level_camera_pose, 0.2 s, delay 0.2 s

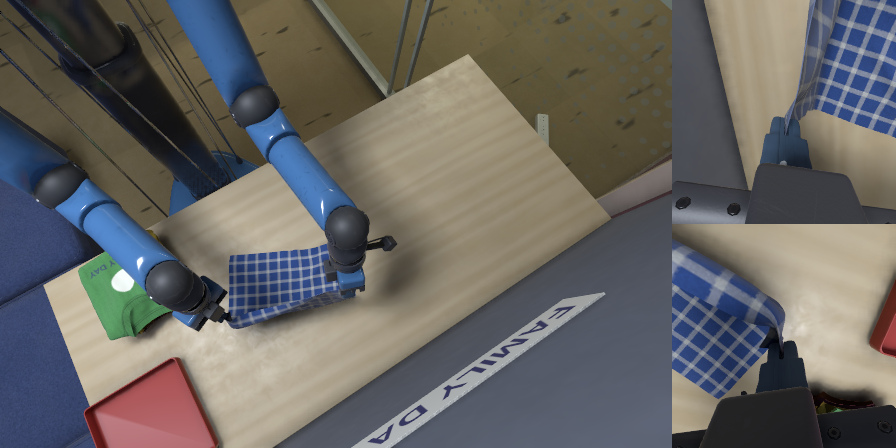R -268 861 47, 9 98 -19, -52 -11 -85, 2. L 23 823 96, 3 93 -37, -19 37 91, 2. Base. Camera 993, 0 96 29, 100 0 0
R433715262509598481448489415002 L506706274503593463481537591002 B500500500

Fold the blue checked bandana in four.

R434719258508598484447490416000 L507709270503594465481535592000
